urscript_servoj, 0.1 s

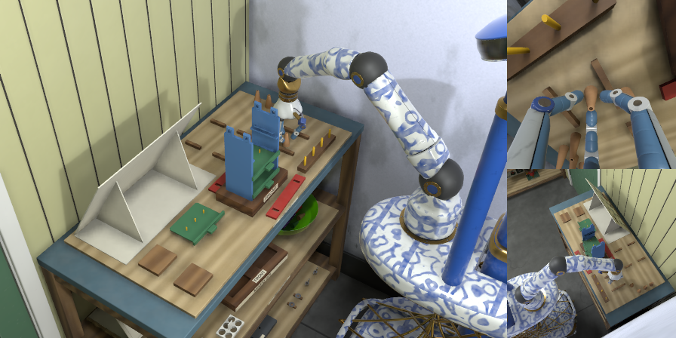R joints 5 42 -13 81 10 58 -49, 591 -118 53, 0 1 -100, 87 50 0, 29, tips 0 -23 147, 20 12 146, -19 11 147. Torso joints 499. Base. Camera -161 1246 1290, 40 -63 -67, -84 -54 0
servoj([0.0799, 0.7373, -0.2198, 1.4079, 0.1802, 1.0151, -0.8615])
rq_move(203)
set_thumb([0.000, -0.023, 0.147])
set_index([0.020, 0.012, 0.146])
set_middle([-0.019, 0.011, 0.147])
set_torso([0.499])
set_base([0.000, 0.000, 0.0000])

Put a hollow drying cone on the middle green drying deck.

servoj([0.0813, 0.7383, -0.2189, 1.4142, 0.1813, 1.0057, -0.8631])
rq_move(202)
set_middle([-0.020, 0.011, 0.147])
